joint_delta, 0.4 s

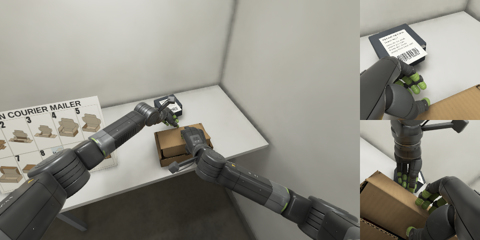R joints 24 31 -55 113 -16 -61 61, 483 -84 101, 46 7 -89, 88 13 47, 40, tips 15 17 124, 21 72 125, 4 73 125, -13 69 121, -27 70 109. L joints 58 7 -69 53 50 -40 62, 620 -59 72, -6 -57 -82, -99 -6 12, 15, tips 16 -33 124, 21 -63 125, 4 -62 126, -13 -63 122, -27 -65 109. Torso joints 388. Base. Head -7 46. Camera 72 -11 662, 69 -8 -72, -12 -99 0

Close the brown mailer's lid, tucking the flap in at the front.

R497502496492498507507486t501511499i500498500m500499500r500500500l500500500 L499500499500499500500510t496510501i500501501m500500500r500500500l500500500 B500500500 E500500
